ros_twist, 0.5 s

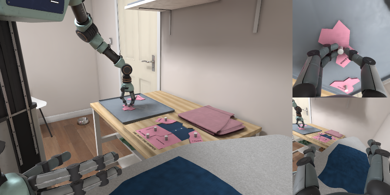R 427 -308 255, 42 90 -7, 87 -39 29, 126, tips 0 -75 146, 12 74 147, -12 74 147. L 171 604 30, 0 0 -100, -99 14 0, 14, tips 0 16 145, 12 -15 147, -12 -15 147. Base. Camera 606 -556 457, -24 92 -30, 97 25 -1

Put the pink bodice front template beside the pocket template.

right_twist: {linear: {x: 0.000, y: 0.000, z: 0.000}, angular: {x: 0.00, y: 0.00, z: 0.00}}
right_gripper: {position: 0.126}
right_thumb: {thumb_x: 0.000, thumb_y: 0.000, thumb_z: 0.000}
right_index: {index_x: 0.000, index_y: 0.000, index_z: 0.000}
right_middle: {middle_x: 0.000, middle_y: 0.000, middle_z: 0.000}
left_twist: {linear: {x: 0.000, y: 0.000, z: 0.000}, angular: {x: 0.00, y: 0.00, z: 0.00}}
left_gripper: {position: 0.000}
left_thumb: {thumb_x: 0.000, thumb_y: 0.000, thumb_z: 0.001}
left_index: {index_x: 0.000, index_y: 0.010, index_z: 0.000}
left_middle: {middle_x: 0.000, middle_y: 0.004, middle_z: -0.001}
cmd_vel: {linear: {x: 0.000, y: 0.000}, angular: {z: 0.000}}
